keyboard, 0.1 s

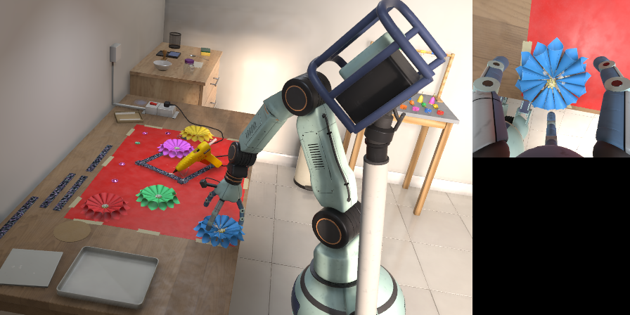R 56 909 1325, -19 98 -2, 39 10 92, 142, tips 0 -80 147, 69 40 147, -69 40 146. Base. Camera 1722, 6 45 89, 99 -13 0

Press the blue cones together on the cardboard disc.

> d3 f1 k1 e8 l3 x21 thumb 0 1 0 index -1 -1 0 middle 2 0 0
